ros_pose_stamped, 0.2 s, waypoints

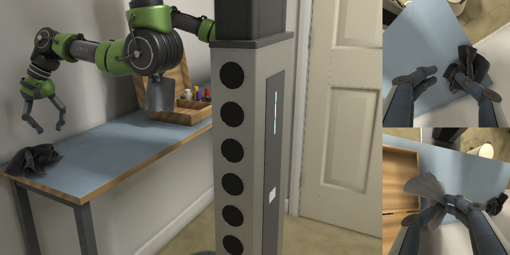R 341 -165 187, -5 31 -95, -19 93 32, 0, tips 0 -9 144, 12 4 146, -12 5 145. L 399 264 128, -6 -7 -100, 64 76 -9, 34, tips 0 26 146, 12 -25 147, -12 -25 147. Base. Camera -485 834 443, 53 -78 -33, -83 -55 -4
right_pose: {position: {x: 0.3405, y: -0.1653, z: 0.1866}, orientation: {x: 0.098, y: -0.982, z: -0.161, w: 0.012}}
right_gripper: {position: 0.0000}
right_thumb: {thumb_x: 0.0000, thumb_y: -0.0086, thumb_z: 0.1437}
right_index: {index_x: 0.0115, index_y: 0.0041, index_z: 0.1457}
right_middle: {middle_x: -0.0115, middle_y: 0.0046, middle_z: 0.1452}
left_pose: {position: {x: 0.3994, y: 0.2637, z: 0.1277}, orientation: {x: -0.342, y: -0.939, z: 0.042, w: 0.015}}
left_gripper: {position: 0.0339}
left_thumb: {thumb_x: 0.0000, thumb_y: 0.0262, thumb_z: 0.1457}
left_index: {index_x: 0.0115, index_y: -0.0251, index_z: 0.1467}
left_middle: {middle_x: -0.0115, middle_y: -0.0246, middle_z: 0.1466}
base: {forward: 0.0000, left: 0.0000, turn_left: 0.000}

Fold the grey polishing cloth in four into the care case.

right_pose: {position: {x: 0.3395, y: -0.2068, z: 0.1915}, orientation: {x: 0.076, y: -0.988, z: -0.131, w: 0.011}}
right_thumb: {thumb_x: 0.0000, thumb_y: 0.0087, thumb_z: 0.1344}
right_index: {index_x: 0.0115, index_y: -0.0106, index_z: 0.1385}
right_middle: {middle_x: -0.0115, middle_y: -0.0093, middle_z: 0.1384}
left_pose: {position: {x: 0.3994, y: 0.2638, z: 0.1277}, orientation: {x: -0.342, y: -0.939, z: 0.042, w: 0.015}}
left_thumb: {thumb_x: 0.0000, thumb_y: 0.0262, thumb_z: 0.1459}
left_index: {index_x: 0.0115, index_y: -0.0246, index_z: 0.1467}
left_middle: {middle_x: -0.0115, middle_y: -0.0250, middle_z: 0.1467}
base: {forward: 0.0000, left: 0.0001, turn_left: 0.000}
